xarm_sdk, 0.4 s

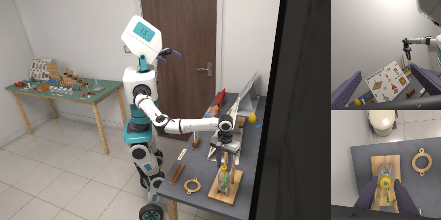R 435 -642 187, 0 0 -100, -72 70 0, 42. L 290 254 515, 44 -89 -10, -89 -43 -12, 128. Base. Camera 156 -1478 987, 2 88 -47, 99 -7 -9
right.set_servo_cartesian([434.7, -642.3, 186.8, -179.8, -0.1, -134.1])
right.set_gripper_position(281)
left.set_servo_cartesian([290.2, 254.0, 515.0, -130.7, -80.9, -113.3])
left.set_gripper_position(850)
base.move(0.0, 0.0, 0.0)

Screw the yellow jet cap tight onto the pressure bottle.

right.set_servo_cartesian([433.7, -642.2, 186.7, -179.7, -0.6, -87.7])
left.set_servo_cartesian([290.1, 254.0, 515.0, -130.6, -80.9, -113.3])
base.move(0.0, 0.1, 0.0)
